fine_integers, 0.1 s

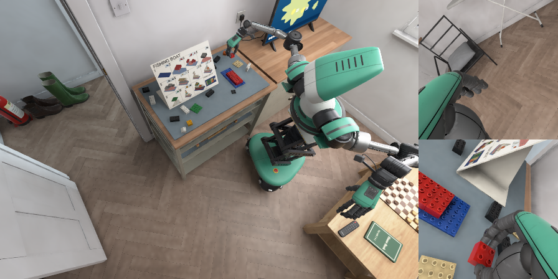R 332 -668 97, 0 -1 -100, 96 28 -1, 27, tips 16 25 124, 24 67 125, 7 67 125, -10 42 56, -22 42 51. L 245 500 265, 0 1 -100, -77 -64 0, 96, tips 15 12 123, 21 -106 124, 4 -106 125, -13 -107 122, -28 -104 102. Base. Camera 865 476 1054, -16 -44 -88, -96 26 4
33174,-66816,9676,18807,25109,-186,2709,1550,2516,12415,2403,6732,12526,658,6718,12540,-1041,4248,5609,-2205,4216,5090,24460,49993,26531,-28361,13356,57,9600,1512,1201,12308,2107,-10572,12421,399,-10626,12528,-1252,-10684,12157,-2814,-10442,10219,0,0,0

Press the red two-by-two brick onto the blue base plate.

36301,-61550,9622,18499,25345,-22,1265,1636,3676,12180,2302,6274,12408,623,6147,12343,-1063,4270,5594,-2165,4217,5074,24474,49991,26549,-28365,13360,48,9600,1512,1201,12308,2107,-10572,12421,399,-10626,12528,-1252,-10685,12157,-2814,-10442,10219,-10,2,-1
